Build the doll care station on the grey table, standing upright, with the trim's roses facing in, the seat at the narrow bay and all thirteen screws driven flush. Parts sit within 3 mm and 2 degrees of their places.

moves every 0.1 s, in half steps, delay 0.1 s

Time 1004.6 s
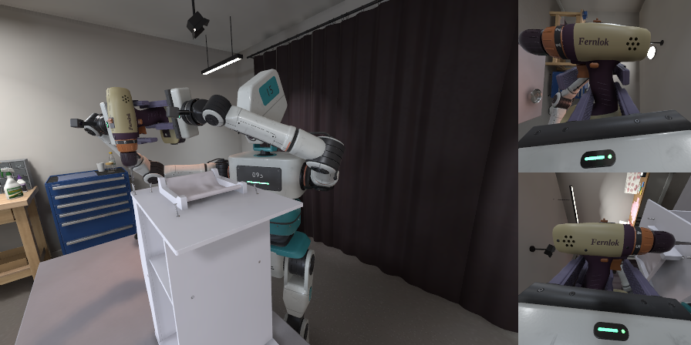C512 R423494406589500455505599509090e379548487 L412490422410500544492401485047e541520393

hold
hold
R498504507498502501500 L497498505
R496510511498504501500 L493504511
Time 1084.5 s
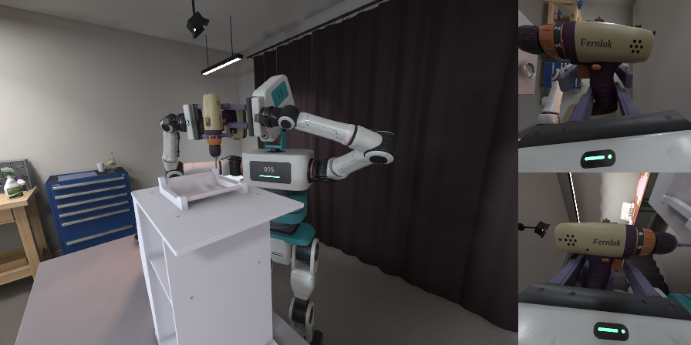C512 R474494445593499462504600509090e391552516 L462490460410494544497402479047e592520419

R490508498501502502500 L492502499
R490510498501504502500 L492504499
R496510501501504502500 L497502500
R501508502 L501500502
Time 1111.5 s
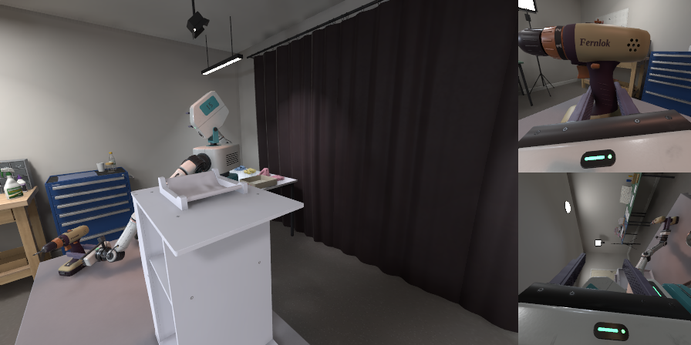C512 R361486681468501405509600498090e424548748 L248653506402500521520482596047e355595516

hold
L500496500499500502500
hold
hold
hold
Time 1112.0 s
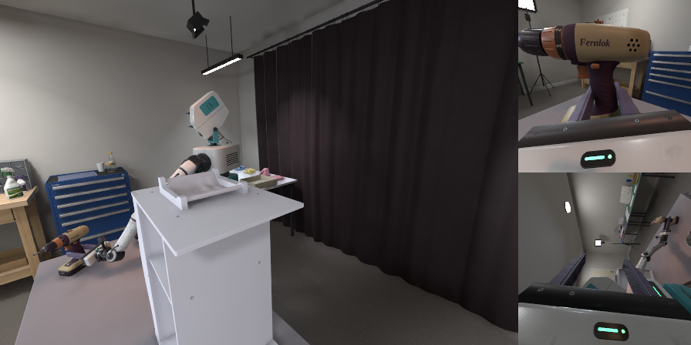C512 R361486681468501405509600498090e424548748 L248653506402500521520482596047e355594516

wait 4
L500494500499500502540
L500498500500500500540
L500498500500500500540
L500498500500500500540
L500498500500500500540
L502506504501500498525
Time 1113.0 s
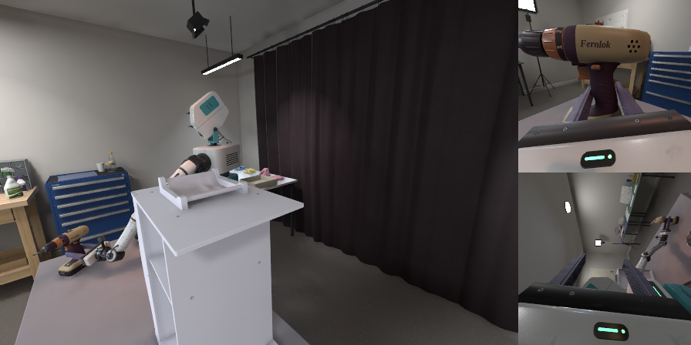C512 R361486681468501405509600498090e424548748 L247652506402499521520482596065e355594516

hold
hold
hold
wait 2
L500504500498500499500
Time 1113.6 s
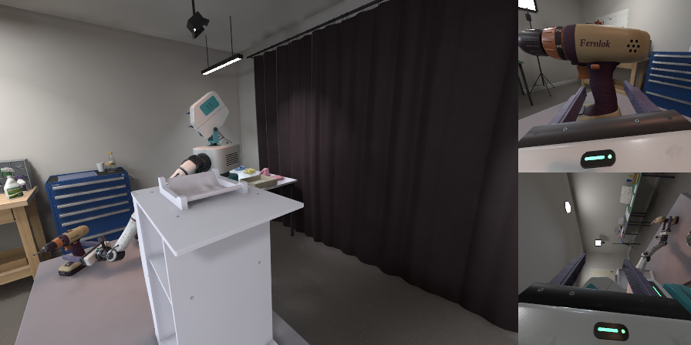C512 R361486681468501405509600498090e424548748 L248652506402500521520482596090e355594516

L500506500497502498500
L500506500497502498500
L500504500498500499500
hold
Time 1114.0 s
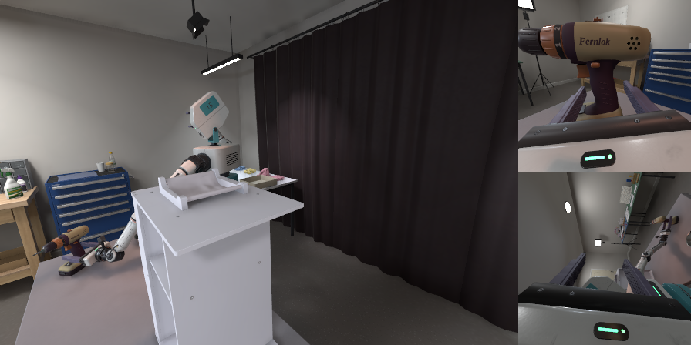C512 R361486681468501405509600498090e424548748 L248653506402502521521483596090e355595516

hold
L533502494
L568502486
L585492478
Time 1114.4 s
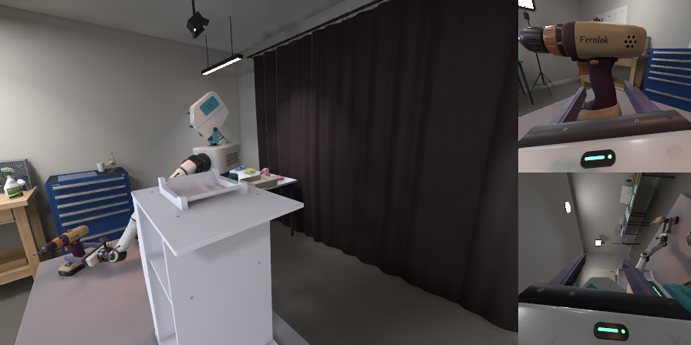C512 R361486681468501405509600497090e424548748 L253654505402502521520483597090e356593514

L586480481
L566438485507500500500
L543396491514500497500
L526368494517502497500
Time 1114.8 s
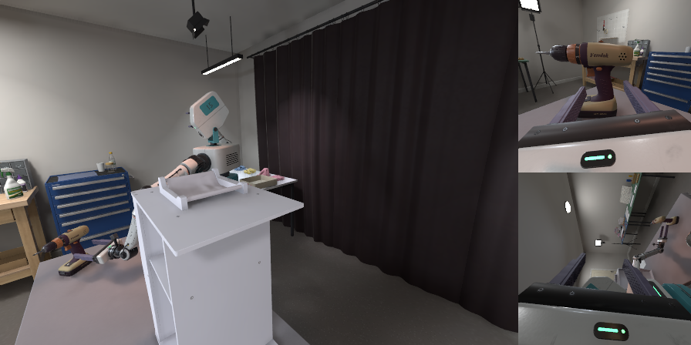C512 R361486681468501405509600497090e424548748 L268645502402502520519480596090e363579499

L518360498517502497500
L516358499518502498500
L514358497518502498500e586410469
L514360497517502497500e591420480
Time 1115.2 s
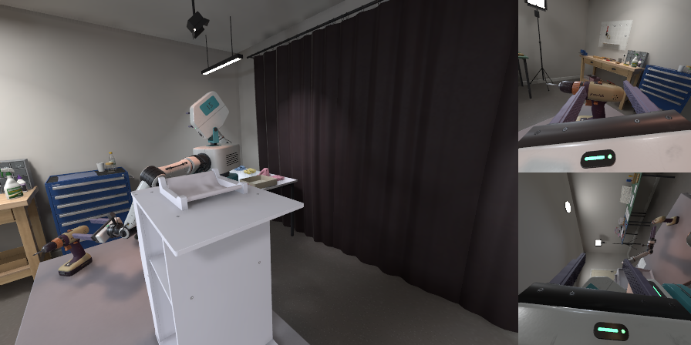C512 R361486681468501405509600497090e424548748 L273611501402502520518465592090e382548486

L517364497517502497500
L516372499517502497500
L511382498516502499500
L509408497512500501500
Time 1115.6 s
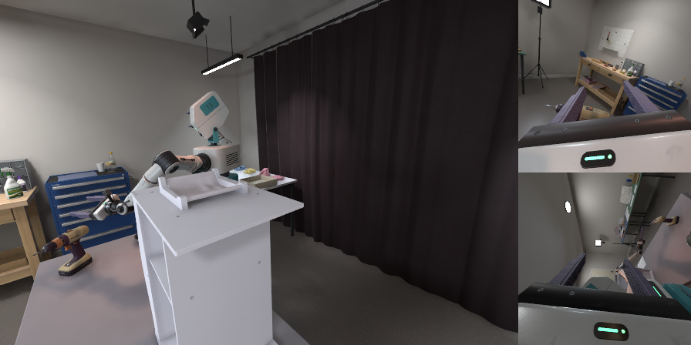C512 R361486681468501405509600497090e424548748 L276586500402502521517455588090e397536485

L507434497507500500500
L503464499
hold
L500500500502500501500
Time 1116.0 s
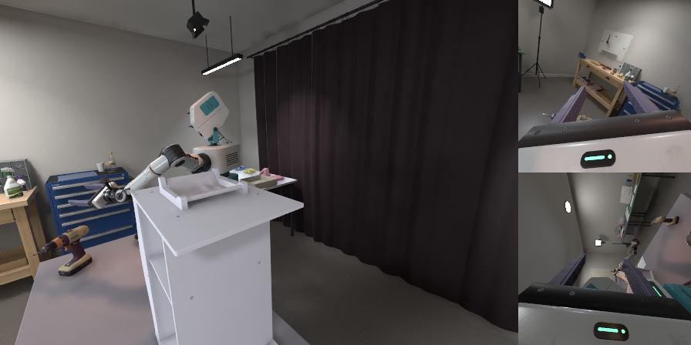C512 R361486681468501405509600497090e424548748 L277574500402502521517451586090e405529487

hold
hold
L499502502
L498504503504502498500
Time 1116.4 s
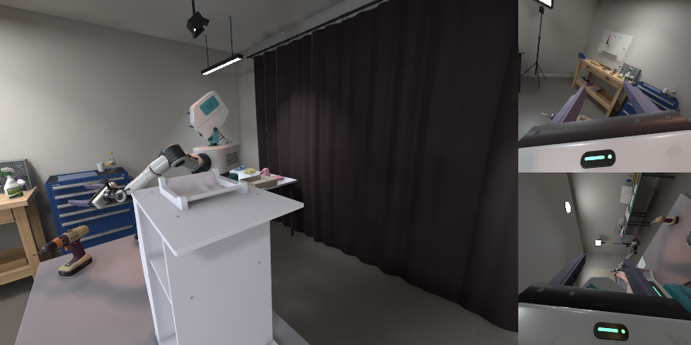C512 R361486681468501405509600498090e424548748 L277574500402501521517451585090e404530487

L494504508508502496500
L493506514511502495500
L492510519515504493500e495514497
L489514524517504492500e493516495
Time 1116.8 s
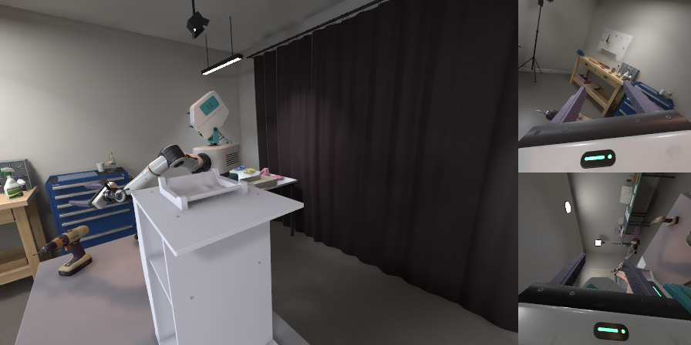C512 R361486681468501405509600498090e424548748 L276575503403503523517444581090e403530487

L486514527521504490500e491514496
L485516533525506488500e486518495
L484514538529506486500e486518495
L483516542530506484500e483520496
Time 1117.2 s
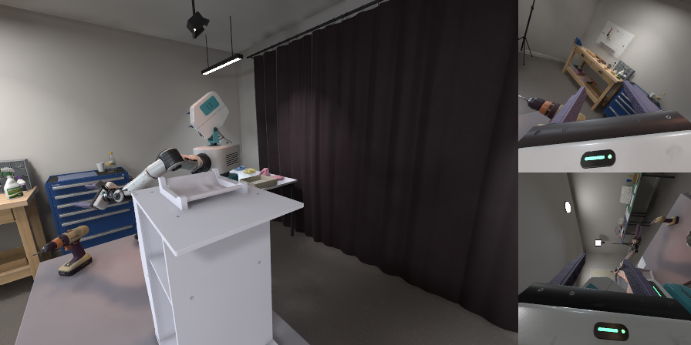C512 R361486681468501405509600498090e424548748 L273579509404506527515430570090e401534486

L482518548533506484500e481520496
L479518551535506480500e478522497
L480516554537506477500e477520499
L479516559540506477500e474522499
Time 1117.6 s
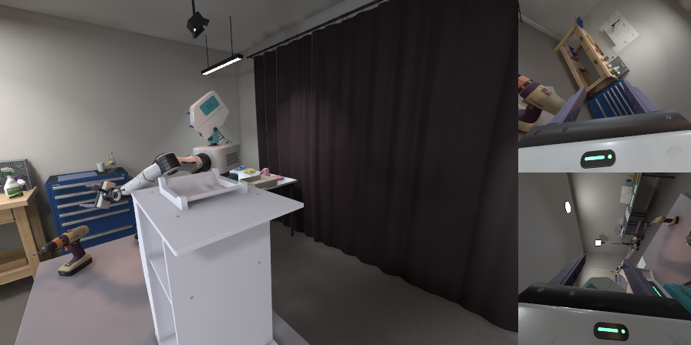C512 R361486681468501405509600498090e424548748 L268582520407512534506413548090e397538485

L480516561541504475500e471526500
L480514564541502472500e474528499
L484514566540502469500e473526501
L483514568541502468500e469524503
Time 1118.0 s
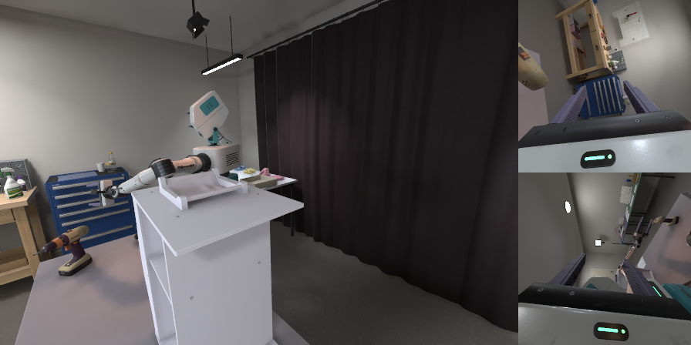C512 R361486681468501405509600498090e424548748 L264586535411520542486402516090e390545485

L483514568543498466500
L484512569543496466500
L488508571541496465500
L488506567539492464500
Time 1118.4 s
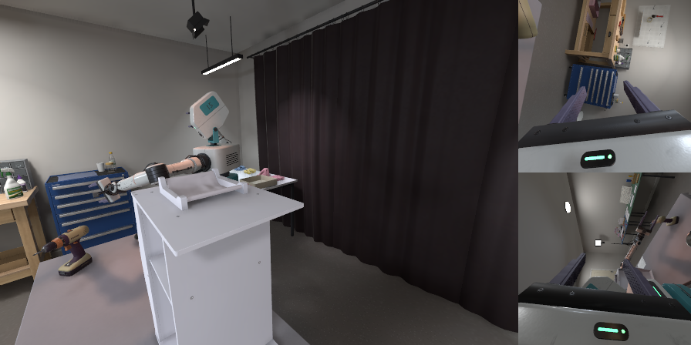C512 R361486681468501405509600498090e424548748 L260589549416527547464408488090e384549486

L488502567539490464500
L489498565538486463500
L489492563536484464500
L488486560535482466500
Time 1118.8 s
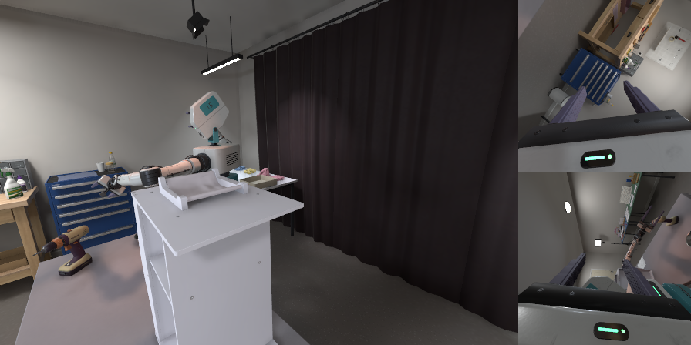C512 R361486681468501405509600498090e424548748 L258588563421536549443428460090e375553489

L488484557537480467500
L488478553536476469500
Re501500498 L489472548535474470500e457496524
L490466546534472472500e456492526
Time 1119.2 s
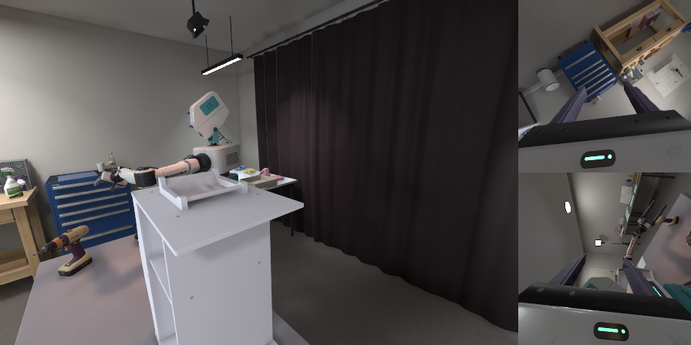C512 R361486681468501405509600498090e424548748 L255584575422542547438458434090e365555493

L491464545534472475500e458492527
L494472544533470477500e456492528
L497478547530468477500e456488536
Re500498500 L505494549524468475500e452484542
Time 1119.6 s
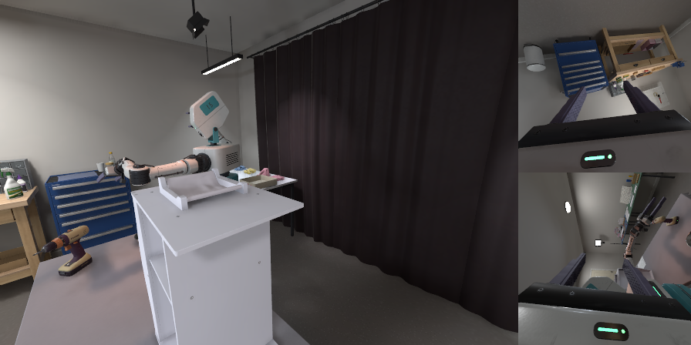C512 R361486681468501405509600498090e424548748 L253577585421546540450488414090e356553499

L513518552518468474500e449480550
L523544555510468475500e447474560
L533558551500466478500e444468571
L537556538491464484500e446466579
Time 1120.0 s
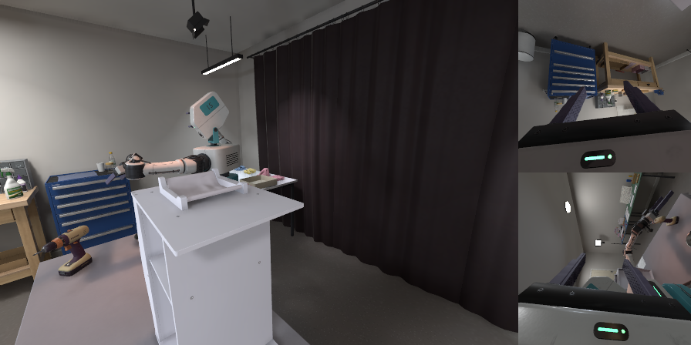C512 R361486681468501405509600498090e424548748 L257583597422557526472505404090e345549510

L536544522487462494500e452464581
L530526509488462504500e463462576
L526506498489464512500e472460573
L522492493489466519500e478458575
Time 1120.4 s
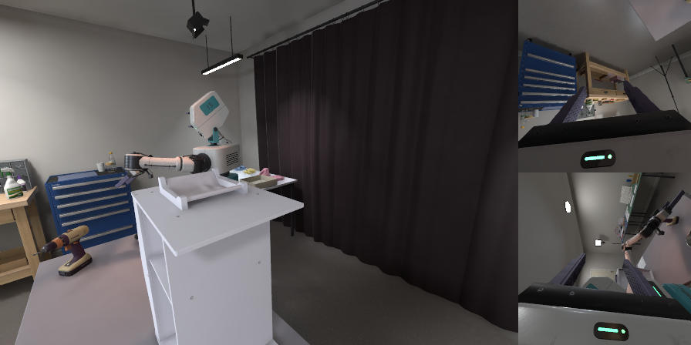C512 R361486681468501405509600498090e424548748 L265591601418558495503496400090e333539531

L518478491490470525500e484460569
L517470490491476528500e491462566
L517466490492480529500e495466560
L516462491494482530500e498470559
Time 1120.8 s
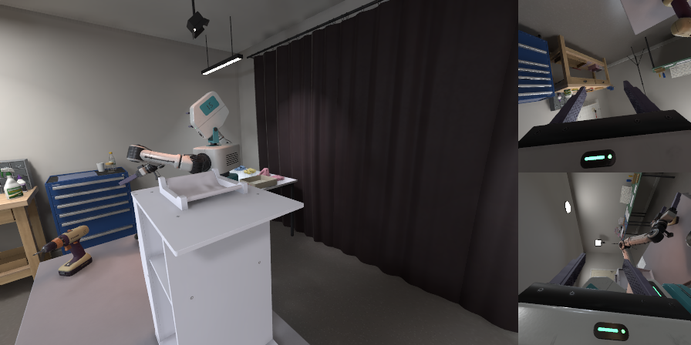C512 R361486681468501405509600498090e424548748 L269585599411539475523492403090e331530545

L515458493494486530500e500472556
L513458495494488530500e502474550
L513460495495490528500e504478544
L511462498496494527500e506482538
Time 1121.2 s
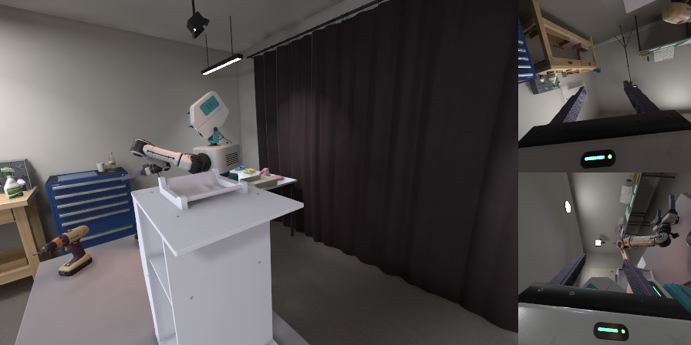C512 R361486681468501405509600498090e424548748 L272577597408519467533495406090e331526554

L510466500497496522500e506484531
L510470500498496518500e505488525
L508476498500498514500e505490518
L506486499500500510500e504494512
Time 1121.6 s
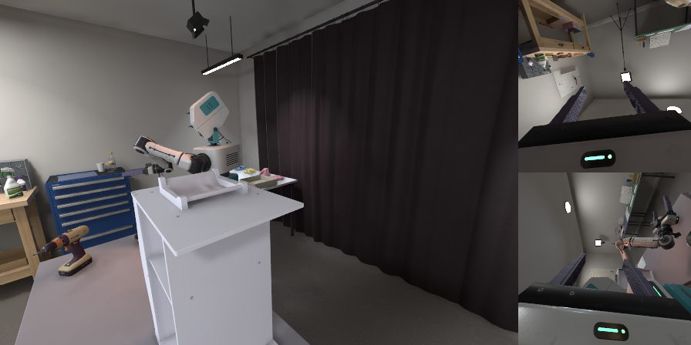C512 R361486681468501405509600498090e424548748 L274569597407502464536499407090e332522562

L503492499499500504500
hold
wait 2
B499500500
B495500499
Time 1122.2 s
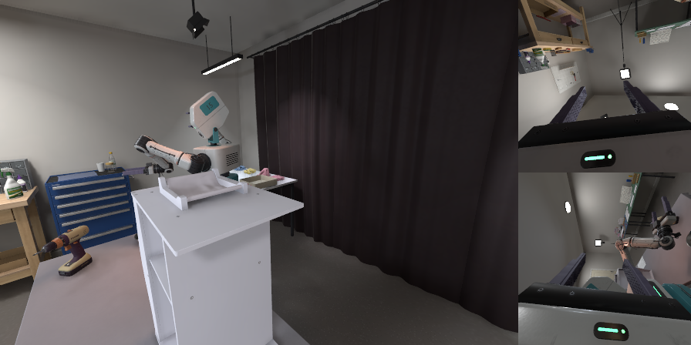C512 R361486681468501405509600498090e424548748 L274568597407500464536500407090e333521562

B490500499
B484500498
B479500498
B474500497
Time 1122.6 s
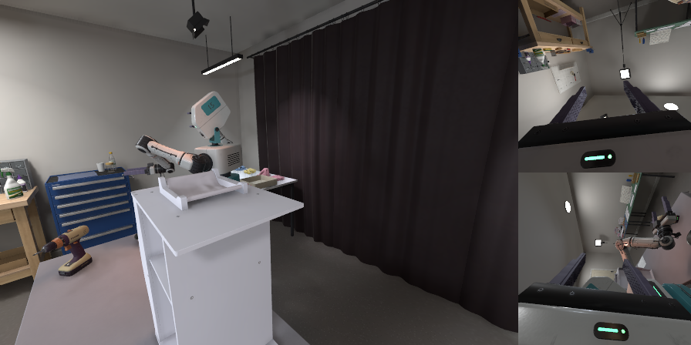C512 R365486680468501405509600497090e428548746 L278568596407501464536500407090e336521561

B469500496
B464500496
B459500496
B455500495
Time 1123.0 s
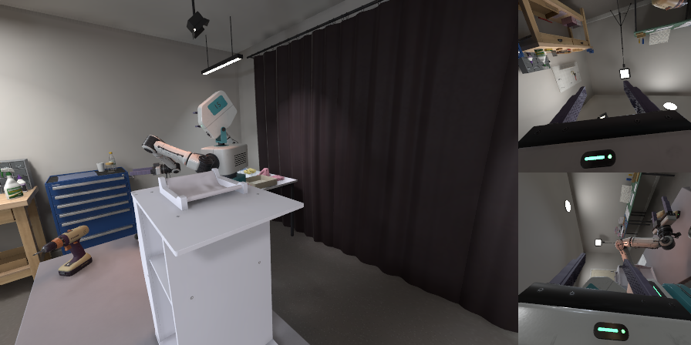C512 R380486675467501406509600497090e447548740 L292568593406500465535500406090e352521556

B451501494
B447501494
B443500494
B440500493
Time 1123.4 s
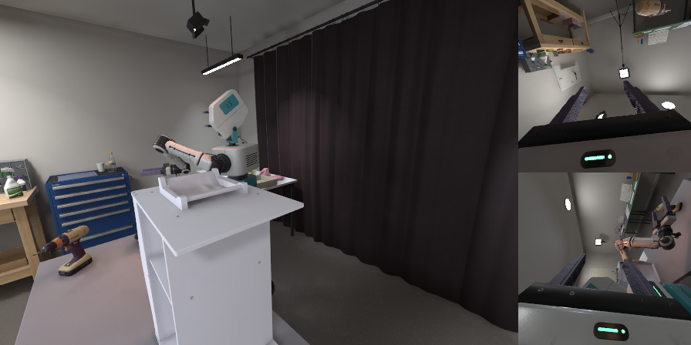C512 R402486668465501406509600497090e471548731 L313568587406501467533500406090e373521549

B437500492
B434501492
B432501493
B431500492
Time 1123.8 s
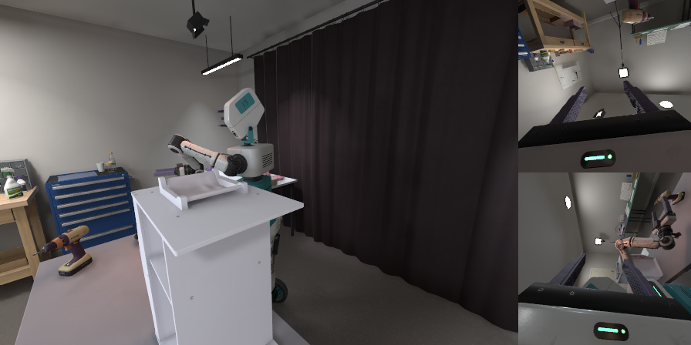C512 R426486660463501407509600497090e493548723 L335568581405500469531500405090e392521543

B429500492
B428501492
B427501492
B426501491
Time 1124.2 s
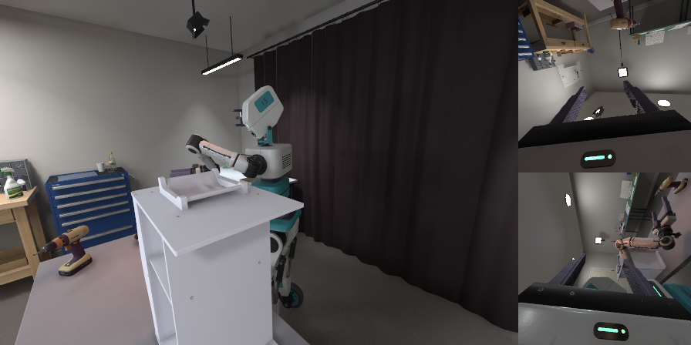C512 R457486649461500408509600497090e524548710 L364568572404500471529500404090e419521533

B426500491
B427500492
B428500492
B429501492
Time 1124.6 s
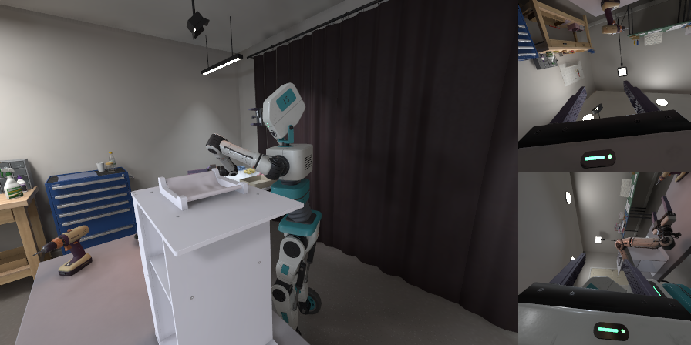C512 R488486636458500409509600497090e557548696 L393568562404500474526500404090e447521521

B431501492
B433501492
B435500492
B438500493
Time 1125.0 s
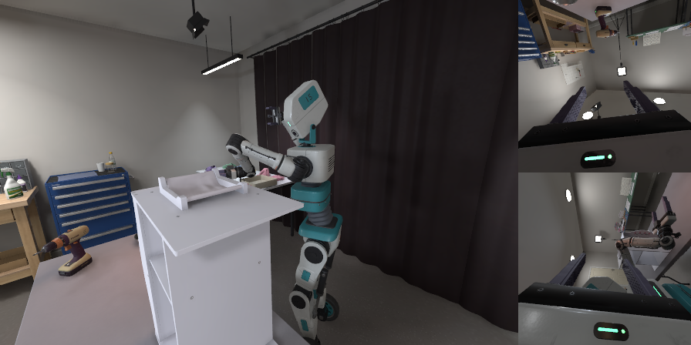C512 R517486623456501410509600496090e588548682 L420568552403500476524500403090e474521510

B441500494
B445501494
B448501494
B452500494
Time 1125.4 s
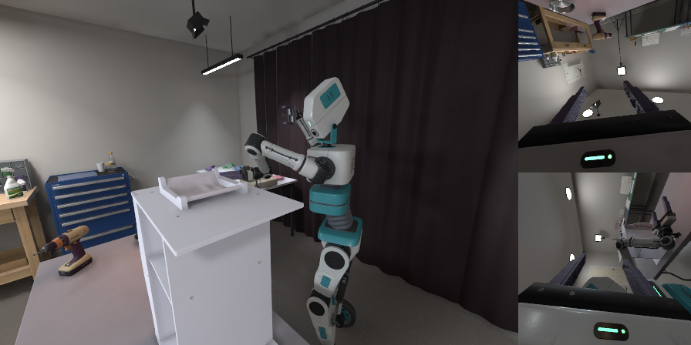C512 R542486612454501411509600496090e614548669 L444568542402500478522500402090e496521499

B456500495
L499500502 B461500495
B465500496
B470500497
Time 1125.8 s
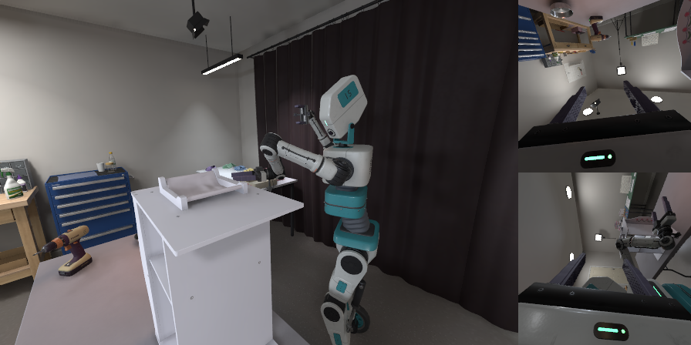C512 R561486603453501412508600496090e633548659 L461568535402500480520500402090e513521491

B475500497
B480500497
B486500498
B491500499
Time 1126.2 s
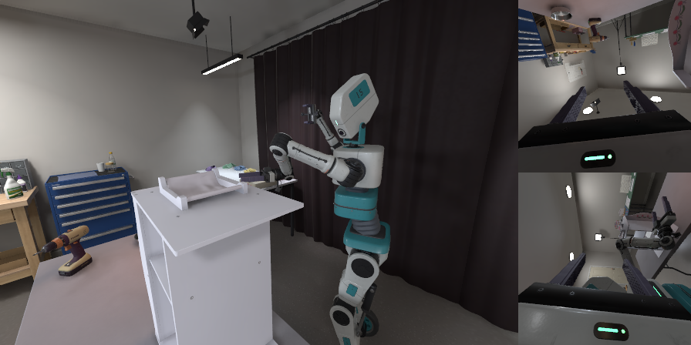C512 R572486598452501412508600496090e646548653 L472568531402500481519500402090e523521486

B496500501
B499500507
B501500520
B500500536
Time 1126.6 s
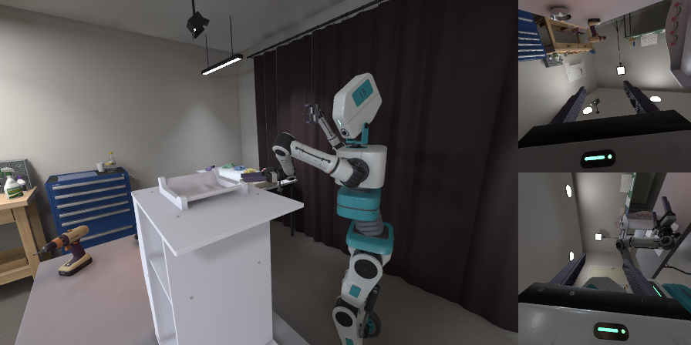C512 R573486597452501412509600496090e645548652 L473568529402500480520500402090e525521485

R497500496 L500500496500498500500 B500500550
L500500496 B500500560
L499502497 B500500567
R498500499 B500500570
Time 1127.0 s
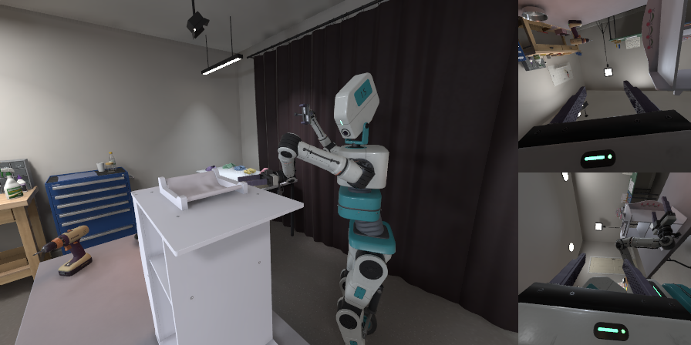C512 R562486587465501406509600497090e626548652 L473568506406500465535500406090e530521470

B500500569
B500500564
B500500555
B500500543
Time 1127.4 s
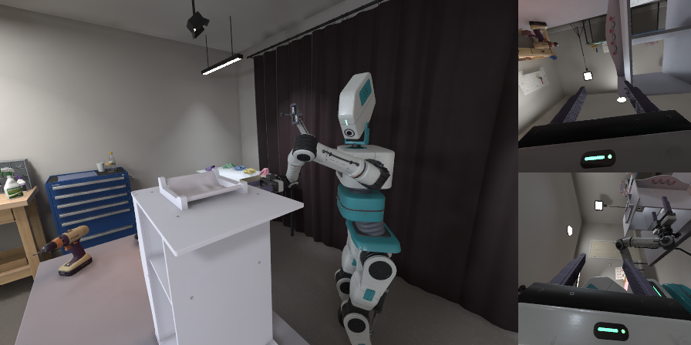C512 R548486570486501401509600499090e598548647 L478568472415500447553500415090e542521449

L500498503 B500500530
R501500504 B500500515
L500498506
hold
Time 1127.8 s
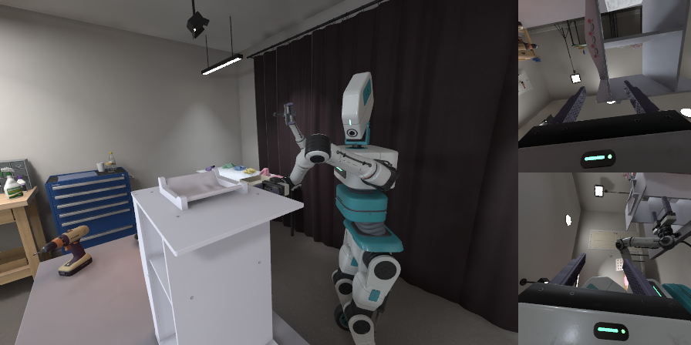C512 R544486561496501400509600500090e585548643 L484568457421500439561500421090e549521440

hold
L500502497
hold
hold
